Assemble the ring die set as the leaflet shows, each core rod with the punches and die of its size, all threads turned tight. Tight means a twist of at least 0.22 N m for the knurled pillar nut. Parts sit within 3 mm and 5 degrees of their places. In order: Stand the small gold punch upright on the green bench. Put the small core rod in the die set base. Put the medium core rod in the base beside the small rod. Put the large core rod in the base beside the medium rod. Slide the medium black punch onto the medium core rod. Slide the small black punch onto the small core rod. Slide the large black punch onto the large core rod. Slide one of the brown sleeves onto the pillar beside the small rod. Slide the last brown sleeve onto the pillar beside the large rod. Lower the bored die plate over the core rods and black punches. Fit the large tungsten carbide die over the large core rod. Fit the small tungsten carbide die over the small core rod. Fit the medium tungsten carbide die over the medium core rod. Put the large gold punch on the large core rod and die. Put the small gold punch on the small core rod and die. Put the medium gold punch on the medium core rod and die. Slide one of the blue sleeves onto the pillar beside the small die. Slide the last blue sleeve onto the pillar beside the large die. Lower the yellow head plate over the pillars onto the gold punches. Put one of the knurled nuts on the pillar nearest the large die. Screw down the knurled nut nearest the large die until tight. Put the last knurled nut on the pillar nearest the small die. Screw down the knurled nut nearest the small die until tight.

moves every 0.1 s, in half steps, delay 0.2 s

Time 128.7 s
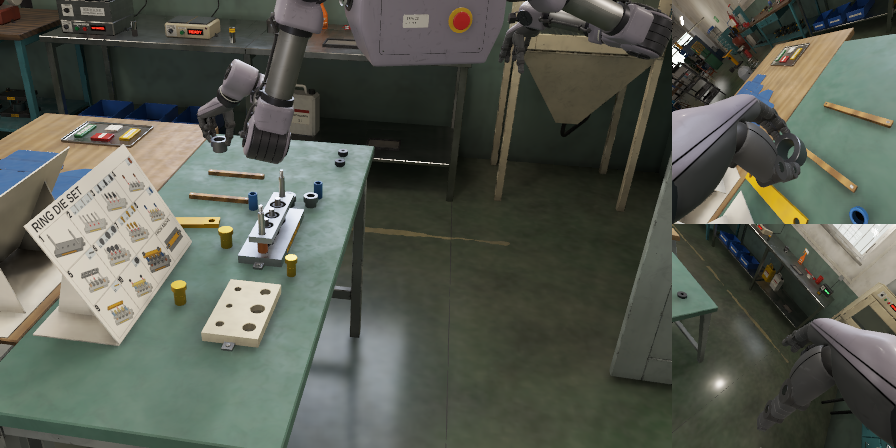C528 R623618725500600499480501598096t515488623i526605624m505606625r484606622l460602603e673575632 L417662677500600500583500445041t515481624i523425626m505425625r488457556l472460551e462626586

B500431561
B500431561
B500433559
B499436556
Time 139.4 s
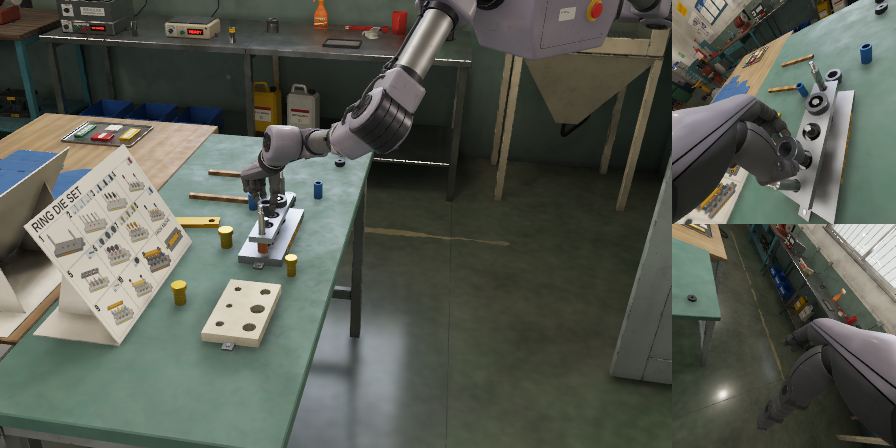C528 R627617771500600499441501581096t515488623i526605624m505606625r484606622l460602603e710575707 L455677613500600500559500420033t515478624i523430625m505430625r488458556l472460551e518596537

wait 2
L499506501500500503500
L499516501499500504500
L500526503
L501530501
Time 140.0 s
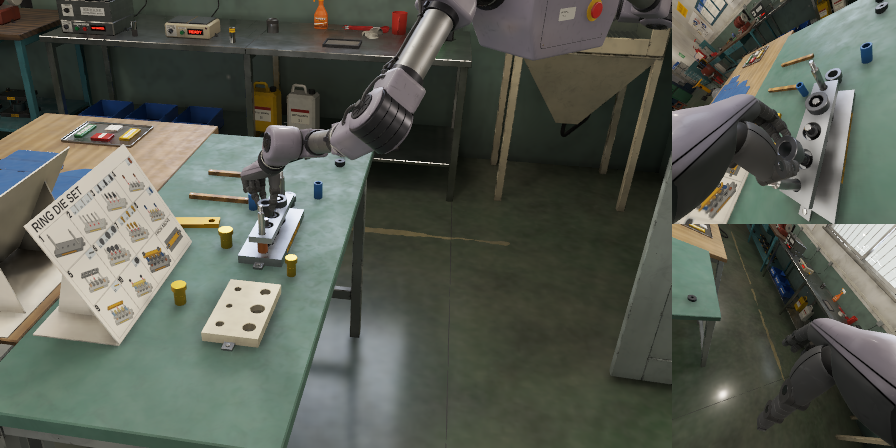C528 R626617771500600499441501581096t515488623i526605624m505606625r484606622l460602603e710575707 L454678613499600500559500419033t515478624i523430625m505429625r488458556l472460551e518597537

L500526500
L500520500
L499514501
L499514501
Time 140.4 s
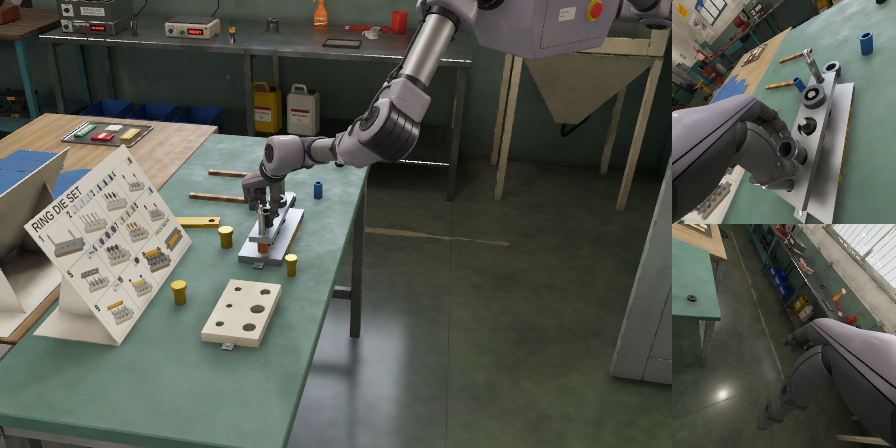C528 R627617771500600499441501581096t515488623i526605624m505606625r484606622l460602603e710575707 L455684613498600499559500420033t515478624i523430625m505430625r488458556l472460551e522603541

L499516499
L499518499
L500514500
hold
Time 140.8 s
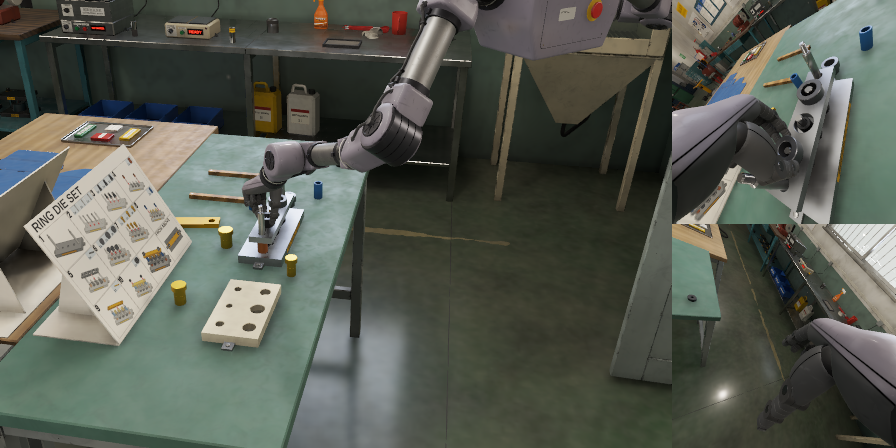C528 R627617771500600499441501581096t515488623i526605624m505606625r484606622l460602603e710575707 L455688613498600499559500420033t515478624i523430625m505430625r488458556l472460551e523606544

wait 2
Lt502485497i499507499m500507498
L500498500t500501500i500501500m500501500
L500494500i500499500m500499500
L500490500
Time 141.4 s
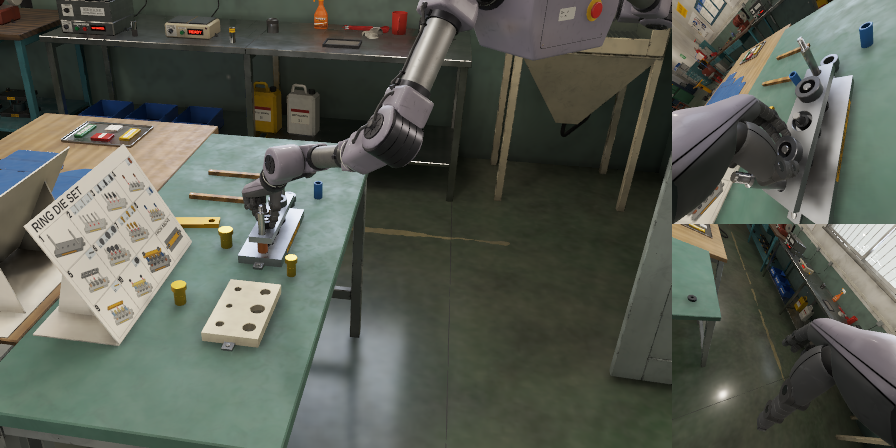C528 R626617771500600499441501581096t515488623i526605624m505606625r484606622l460602603e710575707 L454689613498600499559501420034t515479624i523430625m505429625r488458556l472460551e524607545

L500472500t500499500i500499500m500499500
L500452503t500500499i500499500
L501434521500496500500t500504500i500495500m500495500r500500501l500500501
L506428544500494500500t500507500i501492500m500492500r500501505l500501504
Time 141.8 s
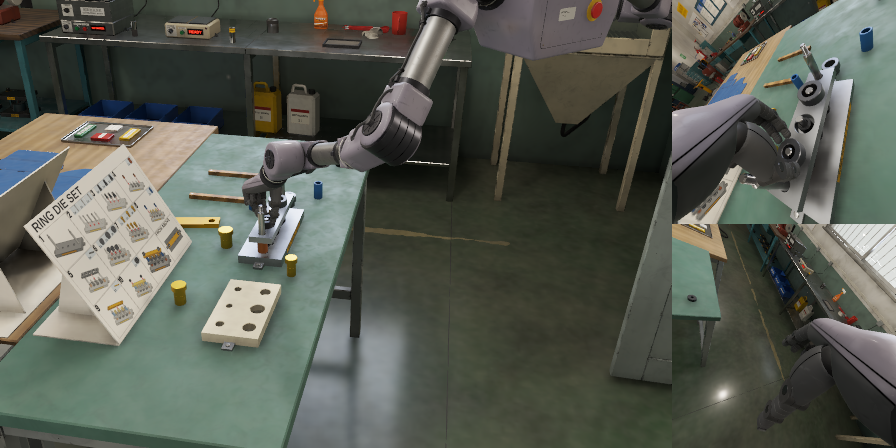C528 R627617771500600499441501581096t515488623i526605624m505606625r484606622l460602603e710575707 L455685614498600499559501420037t515480624i523429625m505428625r488458556l472460551e523605543

L510436574501492499500t500509501i501489500m500489500r500502506l500501505
L512458591501490499500t500509500i501490500m500490500r500502506l500501505
L514476606501488499500t500506500r500501505l500501504
L515490608500490500500l500501504
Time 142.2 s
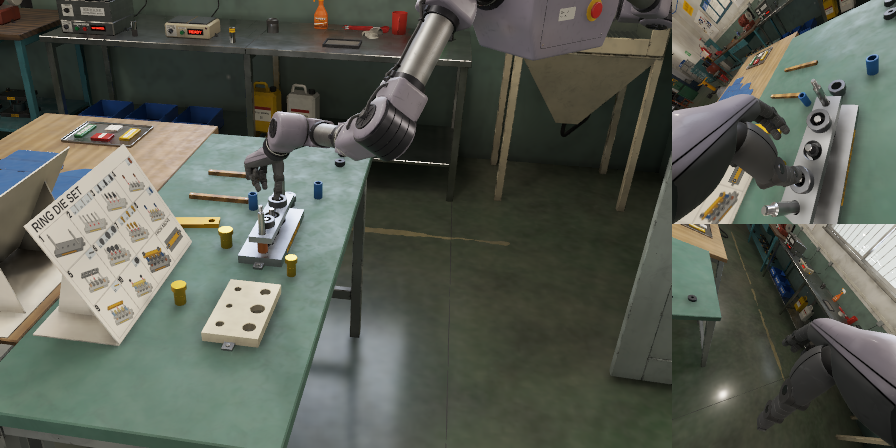C528 R626618771500600499441501581096t515488623i526605624m505606625r484606622l460602603e710575707 L456672624498600500563501422054t515488624i524419625m505418625r489459561l473461555e520602541

L514502606500490500500r500500502
L515514608499490499500r500500501
L515526605499490499500
L514536604500488500500
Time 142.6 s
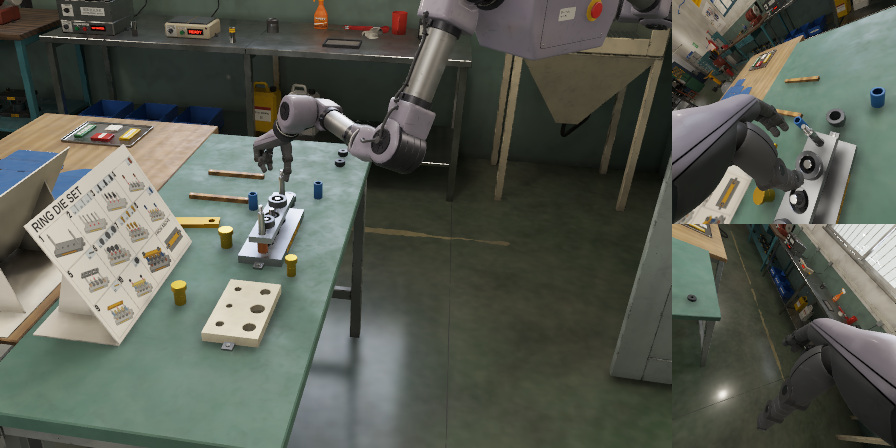C528 R627617771500600499441501581096t515488623i526605624m505606625r484606622l460602603e710575707 L459670646499600500569501428063t515493624i524414625m505414625r489460565l473462559e529619564

L512550594500488500500
L513560585500490500500
L510570568501490501500
L508572545501492501500
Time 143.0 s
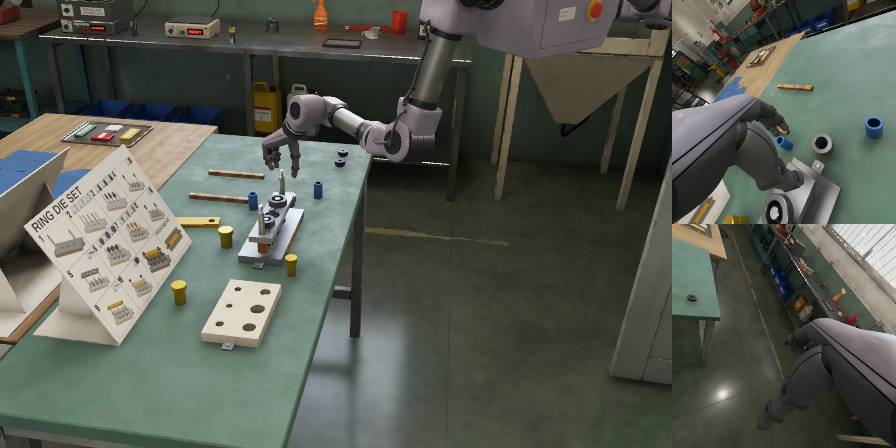C528 R627617771500600499441501581096t515488623i526605624m505606625r484606622l460602603e710575707 L462679667500600499575499433064t515493624i524414625m505414625r489460566l473462559e537627592

L505568526501494501500
L501554513
L500530503
hold
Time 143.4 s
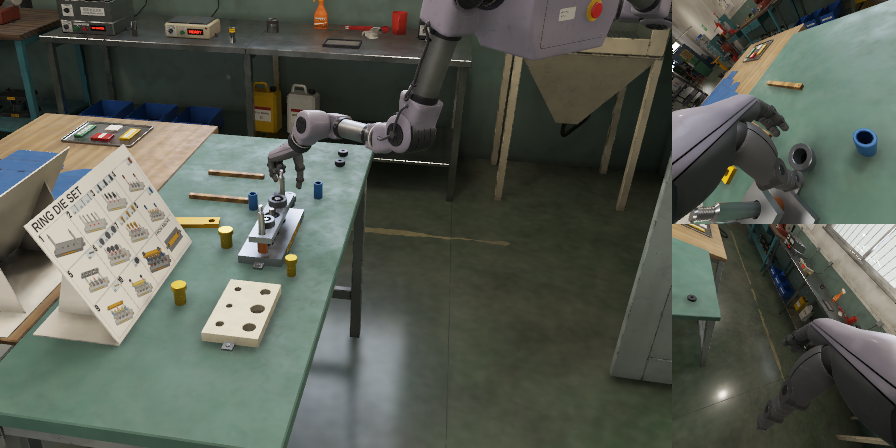C528 R627617771500600499441501581096t515488623i526605624m505606625r484606622l460602603e710575707 L463693676500600500578500437064t515493624i524414625m505414625r489460566l473462559e539627606

L500502497
hold
hold
hold
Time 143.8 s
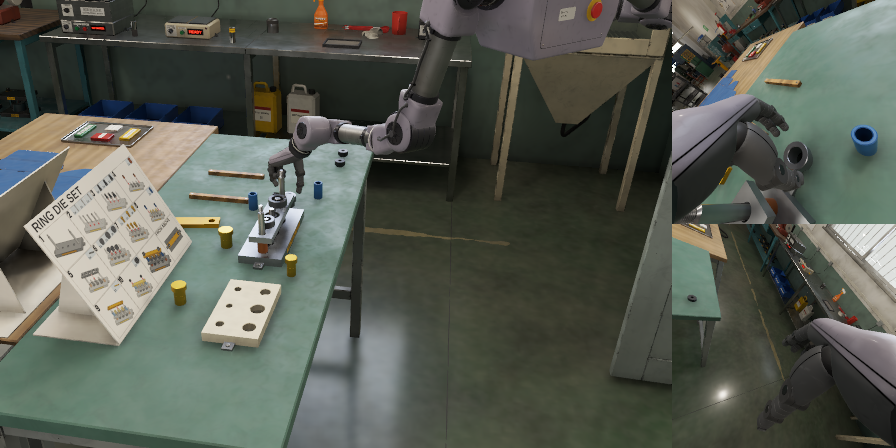C528 R627617771500600499441501581096t515488623i526605624m505606625r484606622l460602603e710575707 L463695676500600500578500437064t515493624i524414625m505414625r489460566l473462559e539626607

L500520500t500498500i500502500m500502500
L499538499t500494500i500505500m500505500
L501542499m500505500
L500530500t500495500i500505500m500505500
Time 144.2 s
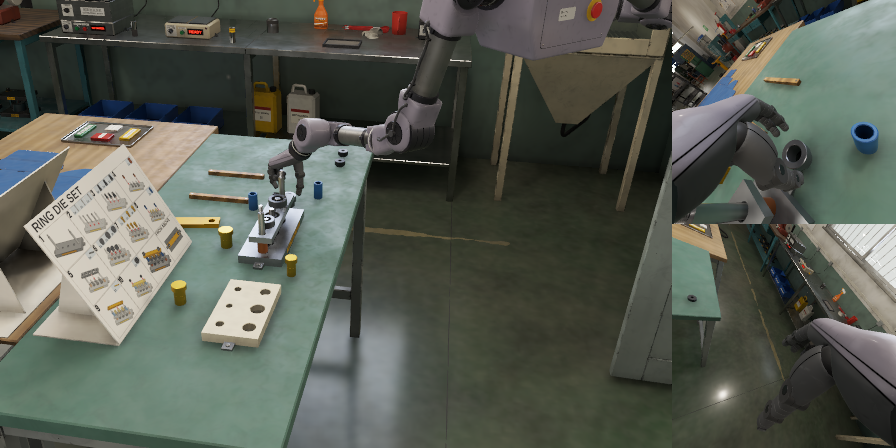C528 R626617771500600499441501581096t515488623i526605624m505606625r484606622l460602603e710575707 L463698676500600500578500437062t515492624i524415625m505415625r489460566l473462559e539626607

L500514500t500496500i500505500m500505500
Lt500496500i500505500m500505500
Lt500496500i500505500m500505500
Lt500496500i500505500m500505500
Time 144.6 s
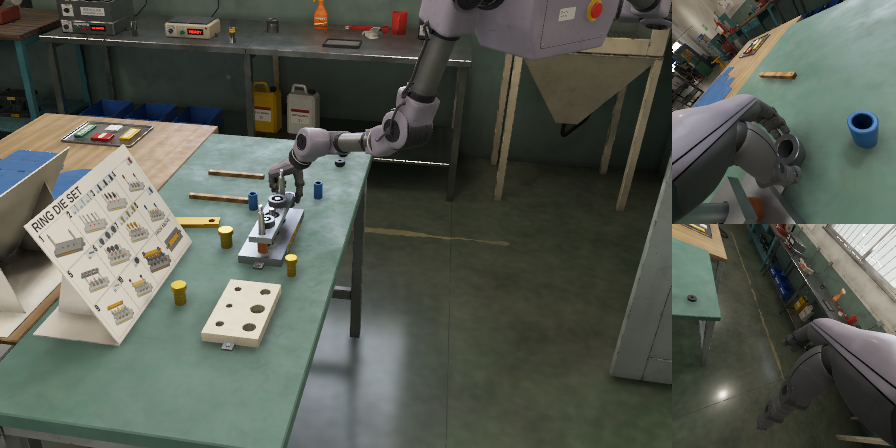C528 R627617771500600499441501581096t515488623i526605624m505606625r484606622l460602603e710575707 L463703676500600500578500437050t515486624i523421625m505420625r489460566l473462559e537626609

L500502500t500496500i500502500m500505500
Lt500496500i500499500m500500499
Lt500495499i500503499m500503499
L501500499t501484497i499509498m500508498r500499498l500500498
L500494500t502474493i499515497m500514496r500500497
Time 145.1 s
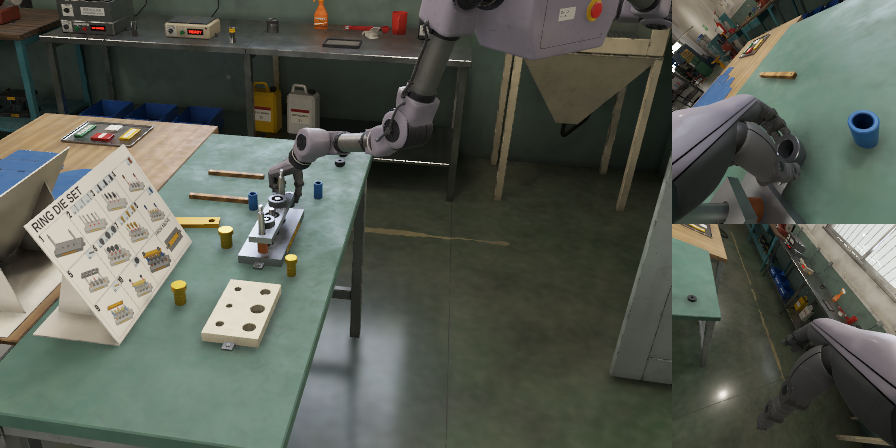C528 R626617771500600499441501581096t515488623i526605624m505606625r484606622l460602603e710575707 L463703676500600500578500437041t515481624i523424625m505425625r489460566l473462559e537626609

L500484500t503472492i499516497m500515495r500500497l500500497
L499462501500498500500t503471492i499516497m500516495r500500497
L496440501500494500500r500500497l500500498
L496418499500490500500m500515495r500500497l500500498
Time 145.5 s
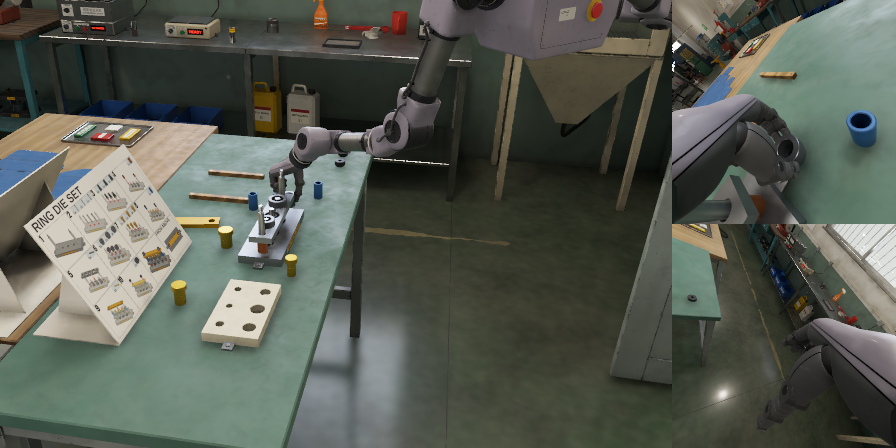C528 R627617771500600499441501581096t515488623i526605624m505606625r484606622l460602603e710575707 L463702675500600500578500437038t515480624i523427625m505427625r489460563l473462557e538626609

L499400493500486500500t503470491r500499497l500500498
L497392486500482500500
L496390479500480500500r500499497l500499498
L492392466500478500500
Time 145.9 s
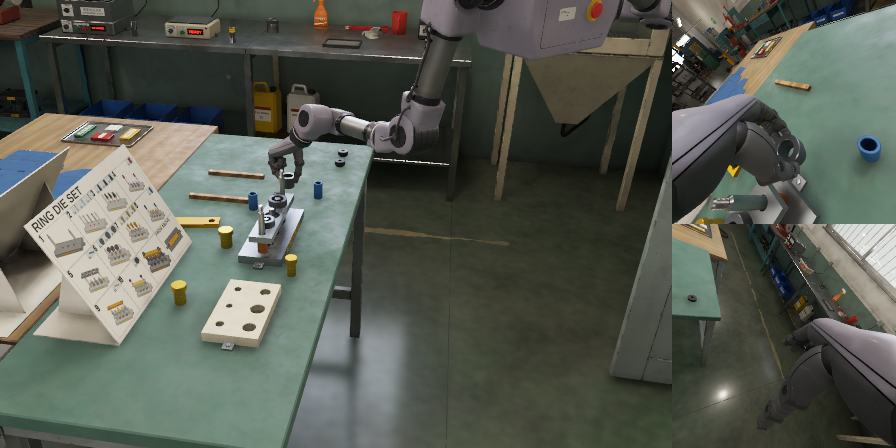C528 R627617771500600499441501581096t515488623i526605624m505606625r484606622l460602603e710575707 L463687675500600500582500443037t515480624i523428625m505428625r489459559l473462555e541627605

L492400452499478499500
L489422430499480499500r500499499l500499498
L488444412499480499500
L485478398499478499500
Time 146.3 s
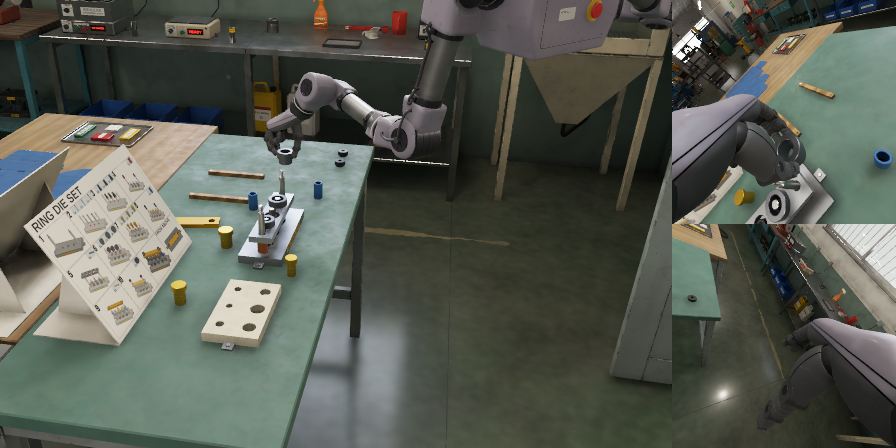C528 R627617771500600499441501581096t515488623i526605624m505606625r484606622l460602603e710575707 L462664667500600501590500457037t515480624i523427625m505428625r488458556l473461553e541628600

L485506395500478500500
L485534398500478500500
L486550402500480500500
L489556419499482501500
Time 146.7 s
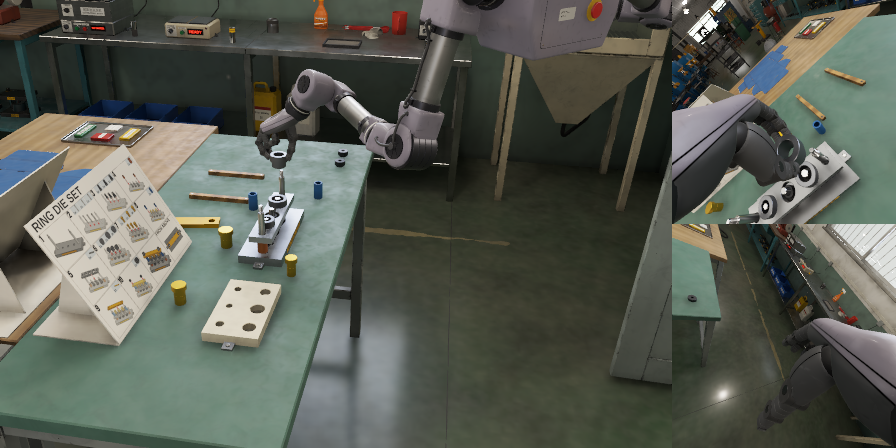C528 R627617771500600499441501581096t515488623i526605624m505606625r484606622l460602603e710575707 L459661646500600501596500471037t515480624i523427625m505428625r488458556l472460551e537626581

L490556432499484501500
L492550455500488500500
L495542469
L497522486
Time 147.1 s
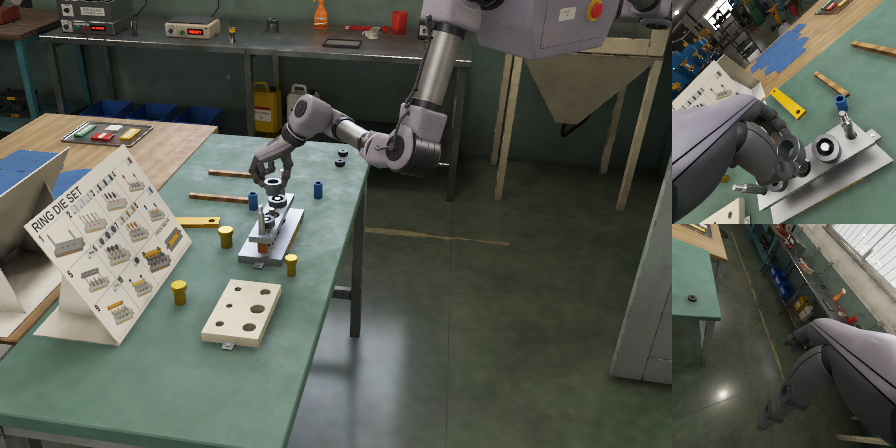C528 R627617771500600499441501581096t515488623i526605624m505606625r484606622l460602603e710575707 L457673630500600500599500483037t515480624i523427625m505428625r488458556l472460551e536622565

L500506494
hold
hold
L499496501
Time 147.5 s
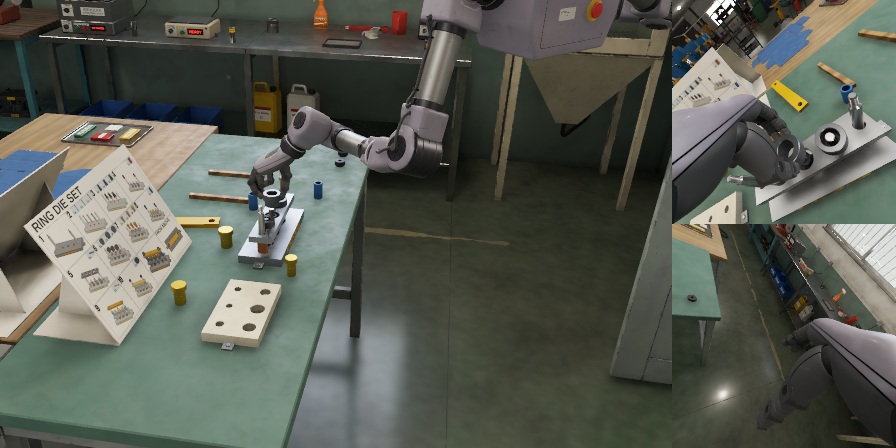C528 R627617771500600499441501581096t515488623i526605624m505606625r484606622l460602603e710575707 L457678627500600500599500485037t515480624i523427625m505428625r488458556l472460551e537621563

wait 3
L497504500
L497512500503500500500
L497522500
L499528499501500499500
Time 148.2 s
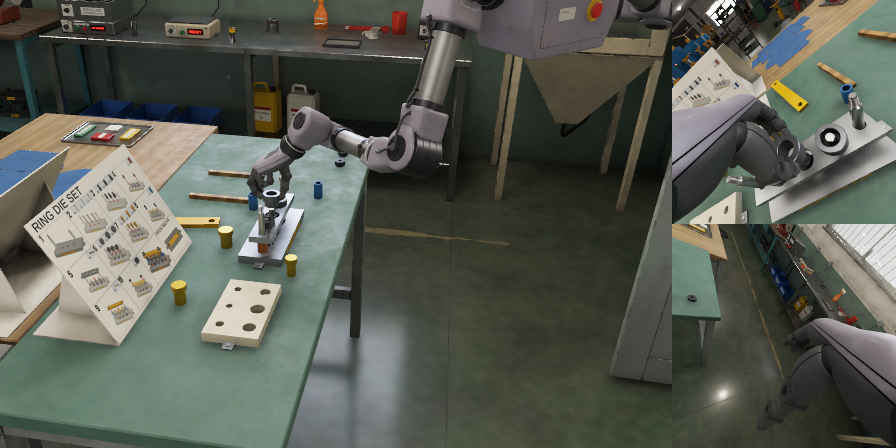C528 R627617771500600499441501581096t515488623i526605624m505606625r484606622l460602603e710575707 L456678627500600500599500485037t515480624i523427625m505428625r488458556l472460551e537622563

L500526500
L500520500
L500516500
L499512501
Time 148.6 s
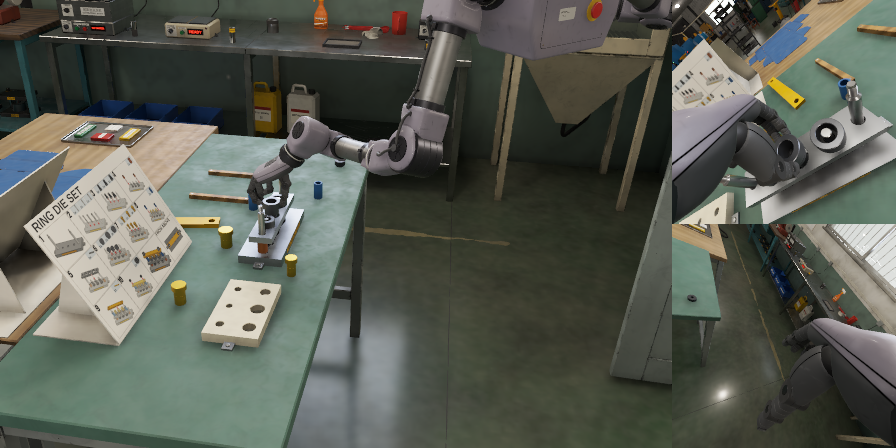C528 R627617771500600499441501581096t515488623i526605624m505606625r484606622l460602603e710575707 L456684627501600502599499485037t515480624i523427625m505428625r488458556l472460551e537622565

L500516500
L500518500
L500514500
hold
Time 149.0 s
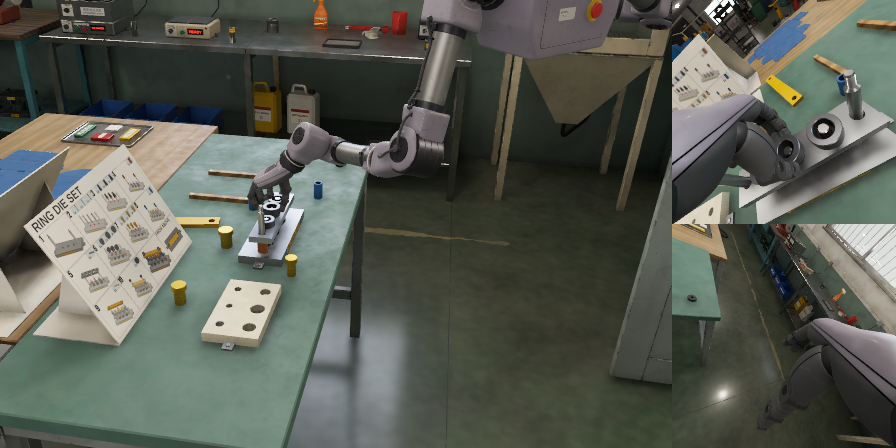C528 R627617771500600499441501581096t515488623i526605624m505606625r484606622l460602603e710575707 L456688627501600502599499485037t515480624i523427625m505428625r488458556l472460551e538623566

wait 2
Lt502484497i499508499m500507498
L500496500t500501500i500501500m500501500
L500494500i500499500m500499500
L499488499
L499470499t500499500i500499500m500499500
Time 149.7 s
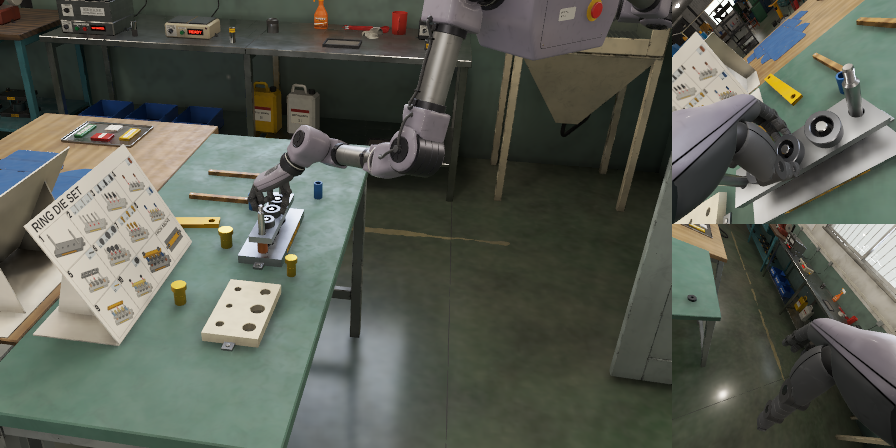C528 R627617771500600499441501581096t515488623i526605624m505606625r484606622l460602603e710575707 L456689627501600502599500485038t515480624i523427626m505427625r488458556l472460551e539623567

L492458497t500500499i500499500m500499500
L462464487500508500500t500504500i500495500m500495500r500501502l500501502
L430478476499516501500t500507500i501492500m500492500r500501505l500501504
L406494466497522500500r500501505l500501504
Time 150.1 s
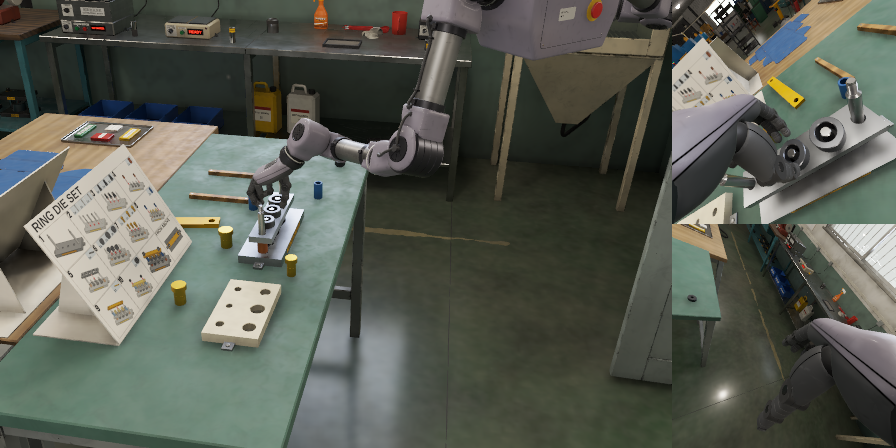C528 R627617771500600499441501581096t515488623i526605624m505606625r484606622l460602603e710575707 L456683627500600502599500485041t515482624i523426626m505426625r488458556l472460551e537622565

L406512466497524500500r500501506l500501505
L416528470500522500500r500501505l500501504
L428538475500520503500r500501504l500501503
L454540484500514503500l500500502
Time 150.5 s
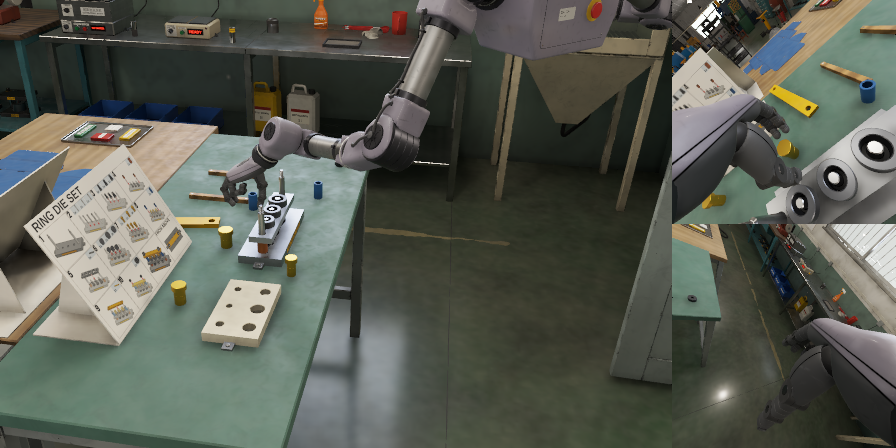C528 R626617771500600499441501581096t515488623i526605624m505606625r484606622l460602603e710575707 L441681622501600500596499473055t515488624i524418626m505418625r488459561l473461555e523616561

L475540491499510501500r500500501
L492528497r500500501
hold
hold
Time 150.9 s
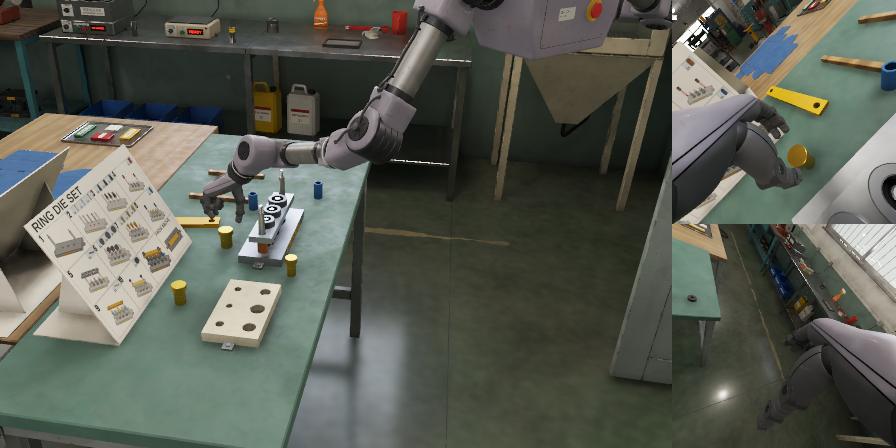C528 R626617771500600499441501581096t515488623i526605624m505606625r484606622l460602603e710575707 L428689617500600500592500461056t515489624i524418626m505418625r489460565l473462559e516615567

hold
hold
L500520500t500496500i500503500m500504500
L500538500t500495500i500505500m500505500
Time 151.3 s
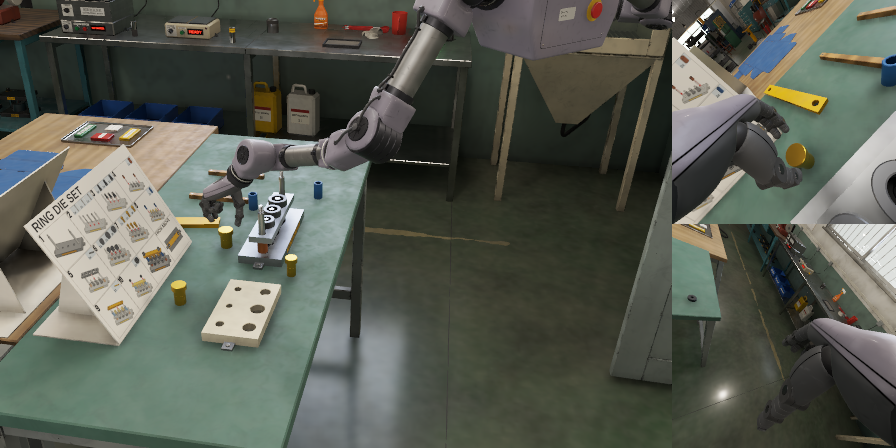C528 R627617771500600499441501581096t515488623i526605624m505606625r484606622l460602603e710575707 L428691617500600500592500460056t515489624i524418626m505418625r489460566l473462559e516615568

L501542499t500495500m500505500
L500530500t500496500i500505500m500505500
L499516499t500496500i499506500m500505500
Lt500496500m500505500
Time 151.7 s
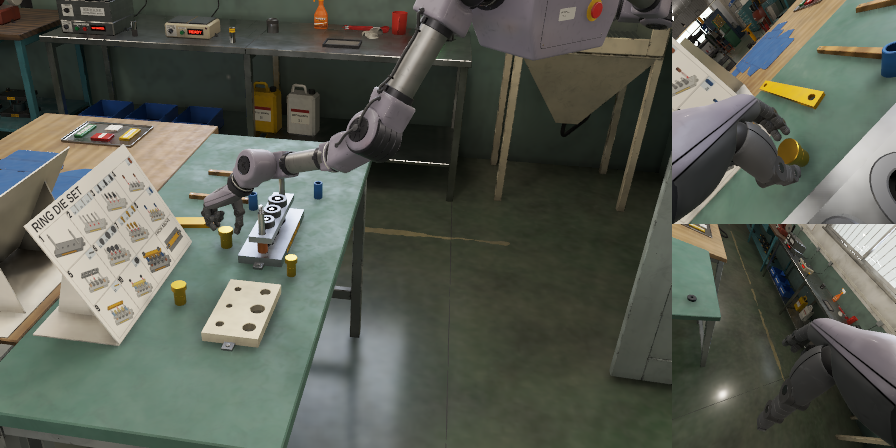C528 R627617771500600499441501581096t515488623i526605624m505606625r484606622l460602603e710575707 L428698617500600500592500460046t515484624i523422626m505423625r489460566l473462559e517617572

Lt500496500i499506500m500505500
Lt500496500i499506500m500505500
Lt500496500i499506500m500505500
Lt501500500i500502500m500501500
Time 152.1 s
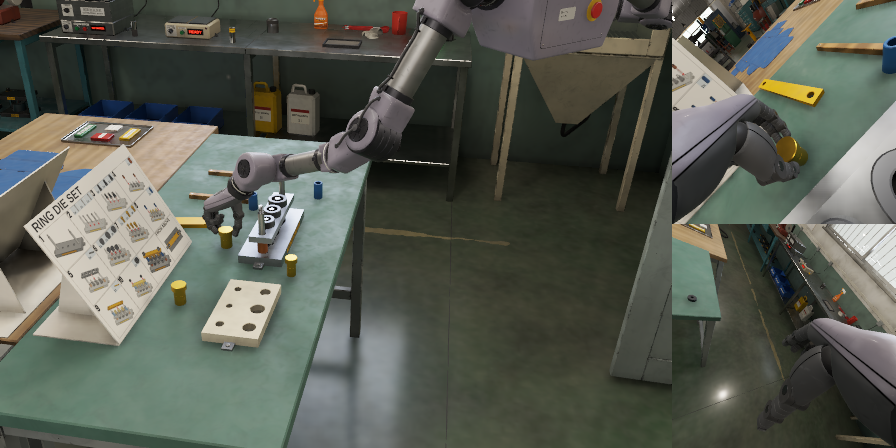C528 R626617771500600499441501581096t515488623i526605624m505606625r484606622l460602603e710575707 L428699617500600500592500460037t515480624i523428626m505428625r489460566l473462559e517617574

Lt501489498i500506498m500505498r500500499l500500499
Lt502477494i499511496m500510496r500500497l500500497
L501494499t503470490i499515495m500514494
L500486500t503471491m500513495r500500497
L501466504500502500500t503471491i499516496m500514495r500500497l500500498
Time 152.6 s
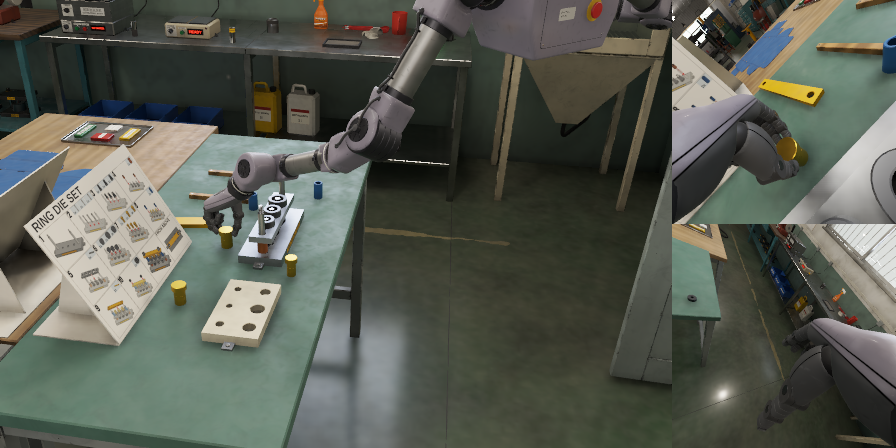C528 R627617771500600499441501581096t515488623i526605624m505606625r484606622l460602603e710575707 L428699617500600500592500460030t515477624i522432625m505431625r489460564l473462557e517617574

L507448510500504500500l500500498
L525430520500508500500r500500497l500500498
L543422533500514500500l500499498
L558420549501518499500r500499497l500499498
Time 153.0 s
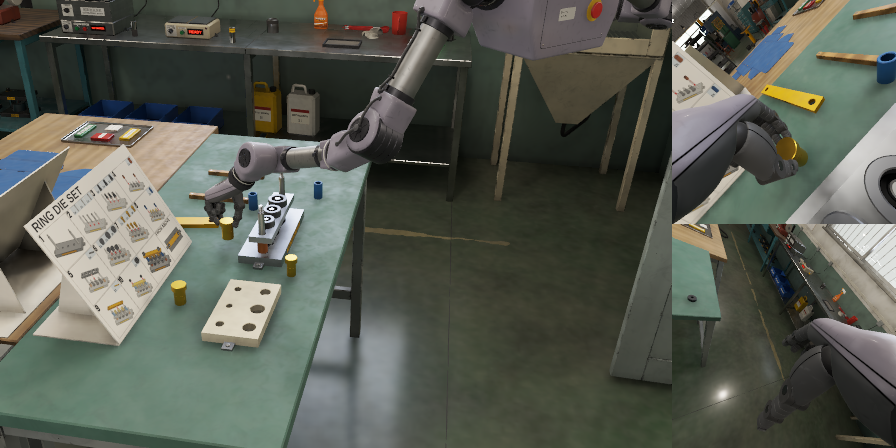C528 R627617771500600499441501581096t515488623i526605624m505606625r484606622l460602603e710575707 L429691618500600500591500459030t514477624i522432626m505432625r489460561l473462555e517616569

L568426556501518499500
L572438561501516499500r500499498l500499498
L577448562501518499500
L574464562501516499500
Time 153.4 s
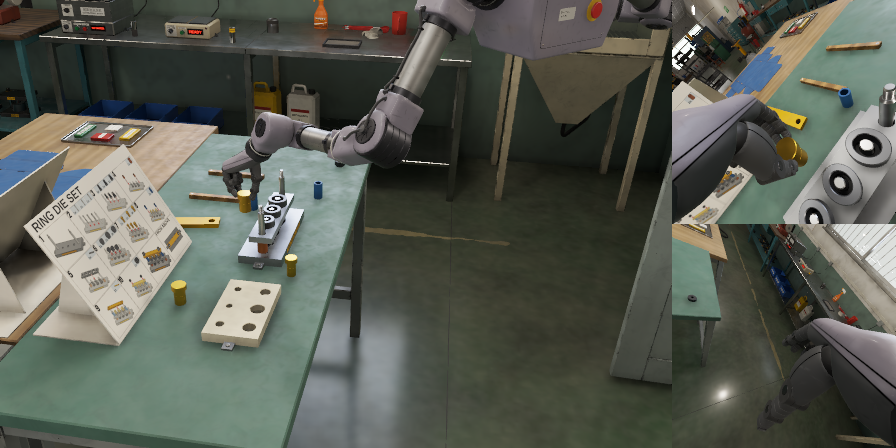C528 R626617771500600499441501581096t515488623i526605624m505606625r484606622l460602603e710575707 L442676628499600500586500448030t514477624i522432626m505432625r488459558l473461553e520614560

L570480558499514499500t505471490r500499499l500499499
L550506543499510499500
L531522526501508499500
L513520510
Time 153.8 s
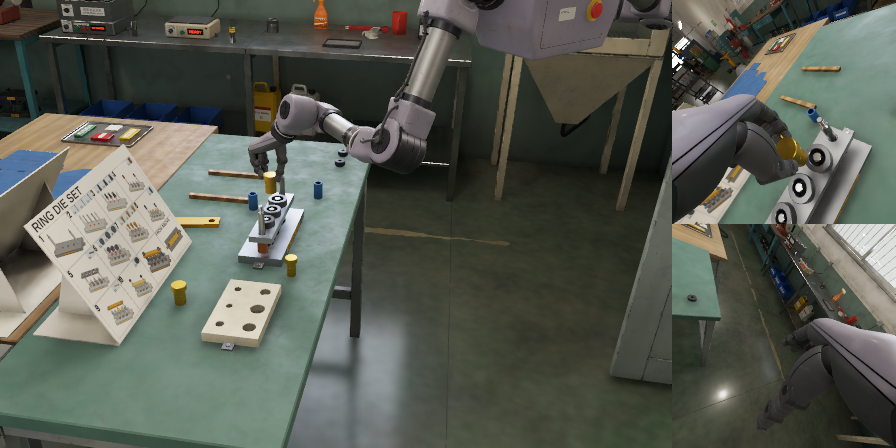C528 R627617771500600499441501581096t515488623i526605624m505606625r484606622l460602603e710575707 L456670640500600500580500440030t514477624i522432626m505432625r488458556l472460551e528619562

hold
hold
hold
hold
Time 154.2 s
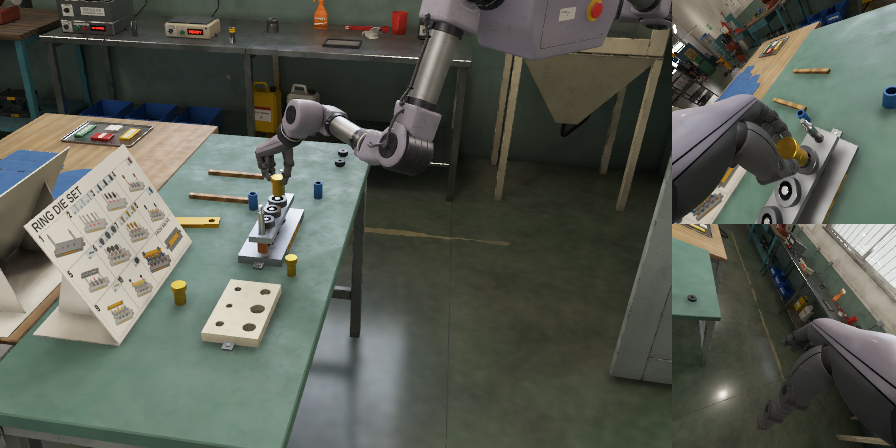C528 R627617771500600499441501581096t515488623i526605624m505606625r484606622l460602603e710575707 L459673642500600500578500438030t515477624i522432626m505432625r488458556l472460551e533621566

L500506500
L497512500501500501500
L497516500
L499514501
L500514500
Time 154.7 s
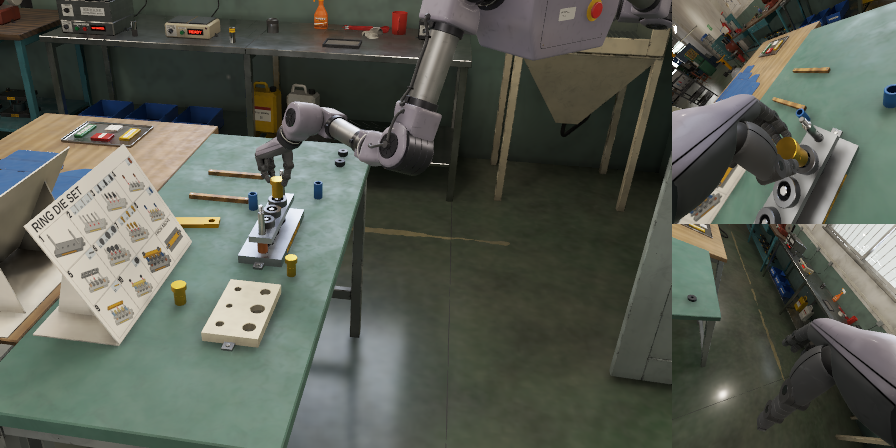C528 R627617771500600499441501581096t515488623i526605624m505606625r484606622l460602603e710575707 L459675642500600501578500438030t515477624i522432626m505432625r488458556l472460551e533622566

L500516500
L500520500
L500522500
L500514500t503472491r500499500
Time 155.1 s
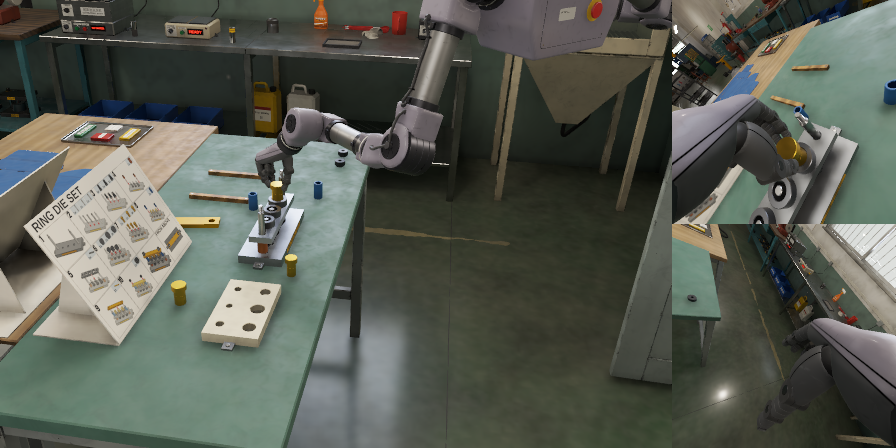C528 R627617771500600499441501581096t515488623i526605624m505606625r484606622l460602603e710575707 L459679642500600501578501438030t515477624i522432626m505432625r488458556l472460551e534622568

L500504500
hold
hold
Lt501485497i499508498m500507498
L500498500t501500500i500501500m500501500
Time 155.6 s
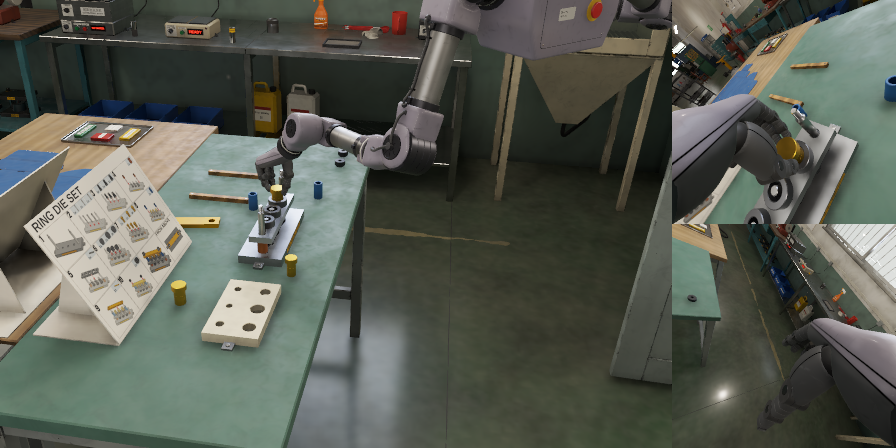C528 R627617771500600499441501581096t515488623i526605624m505606625r484606622l460602603e710575707 L459681642499600501578501438030t515477624i522432626m505432625r488457556l472460551e535623569

L500496500t500501500i500499500m500499500
L501490499
L501470499t500500499i500499500m500499500
L506454492500502500500i500499500m500499500
L525452474500506500500t500504500i500495500m500496500
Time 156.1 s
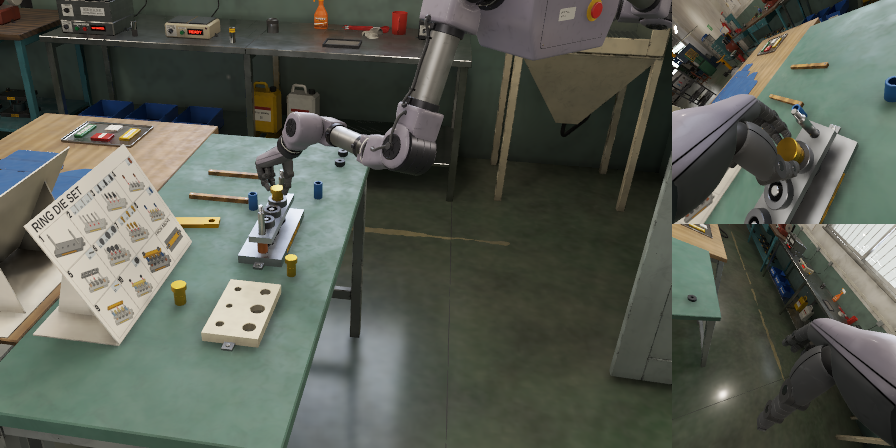C528 R627617771500600499441501581096t515488623i526605624m505606625r484606622l460602603e710575707 L459680642500600501578501438034t515479624i523430626m505430626r488457556l472460551e534623568

L549462453500512500500t500507501i501492500m500492500r500502504l500501504
L565476438499516499500r500503507
L569484433499518499500t500503500l500501504
L571490432499518499500r500501505l500501504
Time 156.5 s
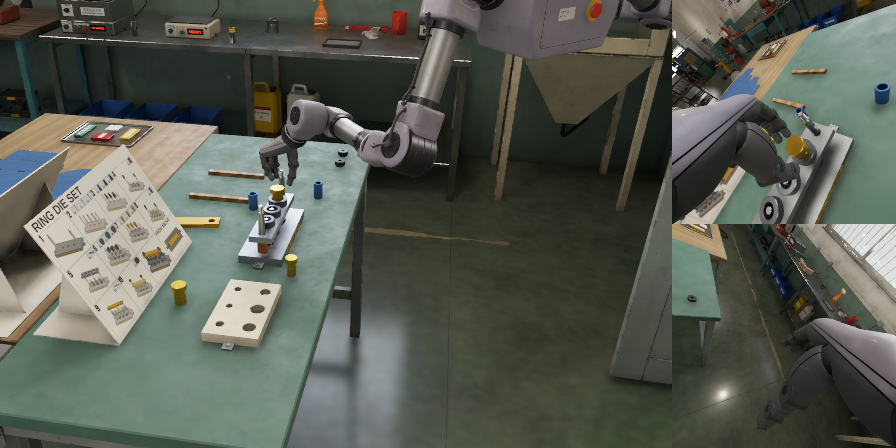C528 R626617771500600499441501581096t515488623i526605624m505606625r484606622l460602603e710575707 L464671637499600501576501435041t515482624i523425626m505426626r488457557l472460552e534618557

L573498432500518500500r500500503l500501504
L569504436501516499500r500500503l500501503
L566510439500516497500i500500499l500501502
L553518449499512499500
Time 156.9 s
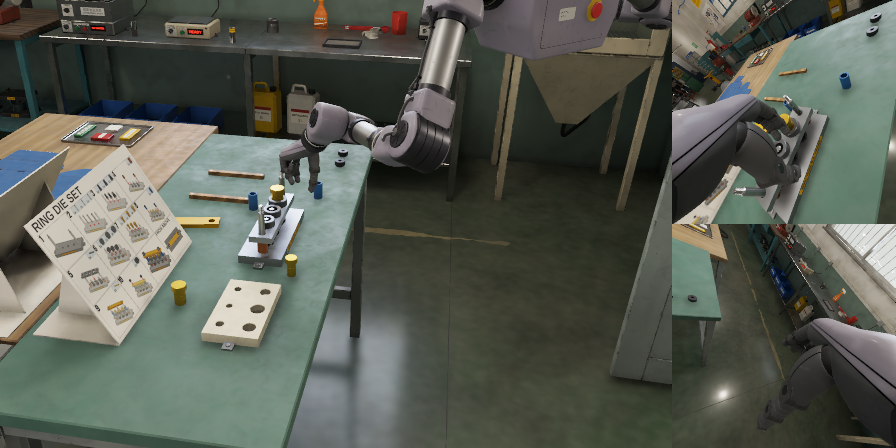C528 R626617771500600499441501581096t515488623i526605624m505606625r484606622l460602603e710575707 L478669623499600500567501426048t515485624i523422626m505422626r489460564l473461557e537605536

L540524461499510499500
L522518479
L506506492
hold
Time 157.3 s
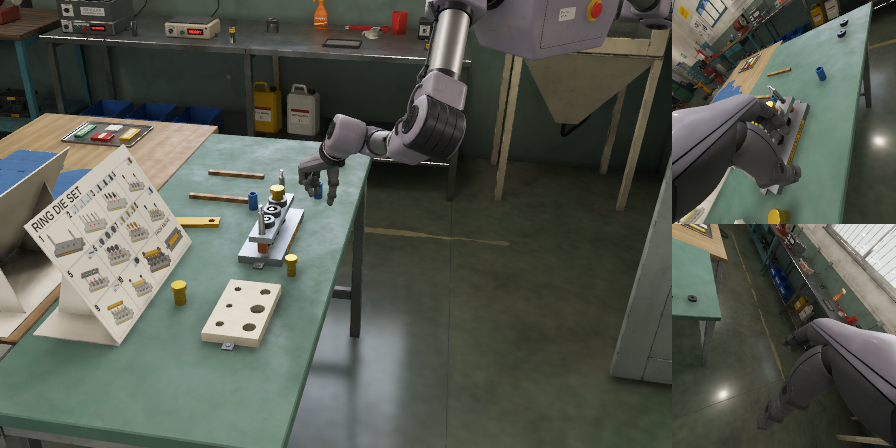C528 R627617771500600499441501581096t515488623i526605624m505606625r484606622l460602603e710575707 L490672612500600500560500420048t515485624i523422625m505422626r489460566l473462559e541595526

L500500500
B501501501
B506505510
B514512527
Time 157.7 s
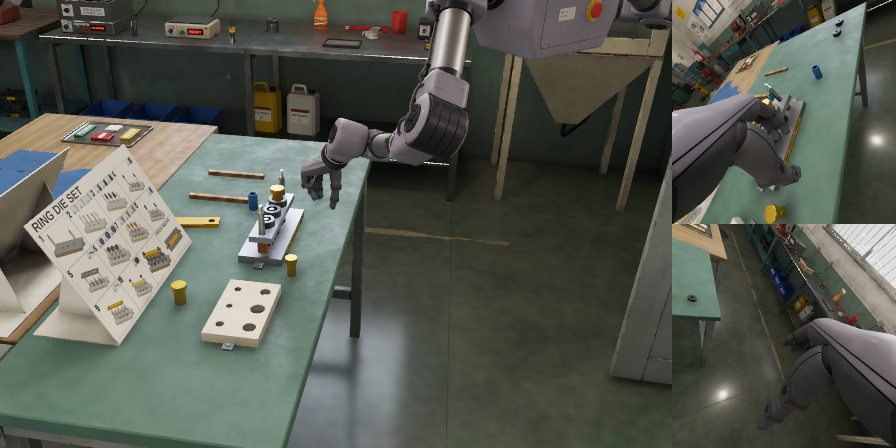C528 R627617771500600499441501581096t515488623i526605624m505606625r484606622l460602603e710575707 L491673611500600500559500419048t515485624i523422625m505422626r489460566l473462559e541594525

B523519546
B530525558
B533528564
B531526560
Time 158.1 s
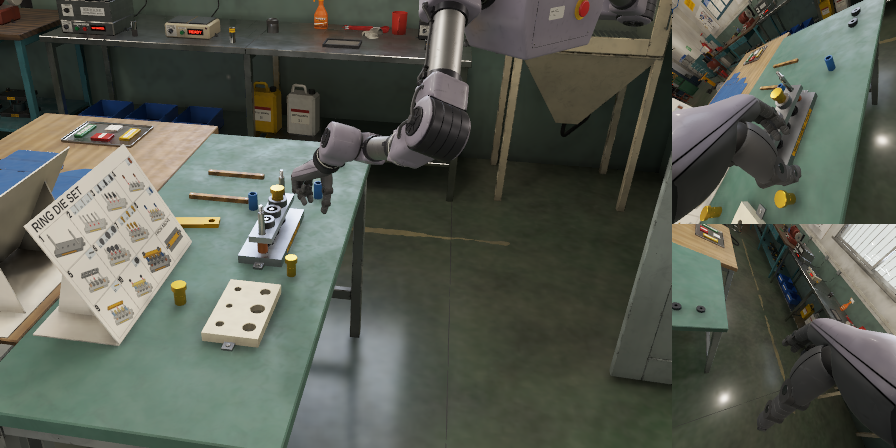C528 R604617774500600499434501575096t515488623i526605624m505606625r484606622l460602603e698575715 L484673603500600500566500425048t515485624i523422625m505422626r489460566l473462559e541594523

L501500499500500500500 B526522550
B517515534
hold
hold
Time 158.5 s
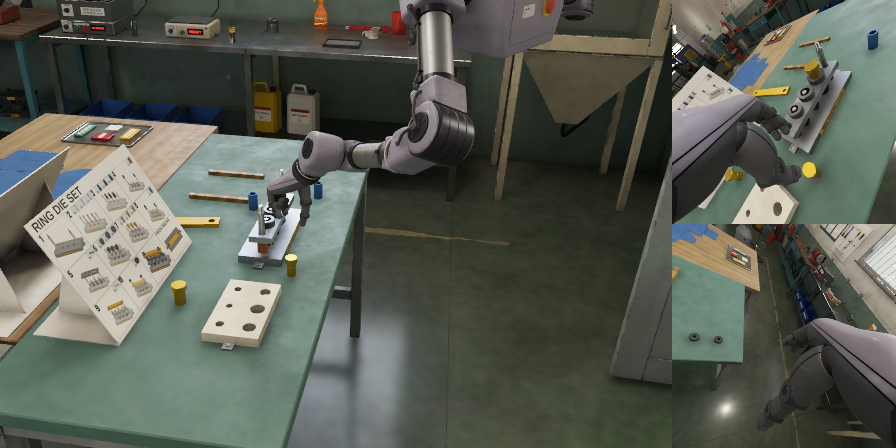C528 R563617775500600499423501564096t515488623i526605624m505606625r484606622l460602603e663575733 L471673587500600500577500437048t515485624i523422625m505422626r489460566l473462559e542594516

L507502502
hold
hold
hold
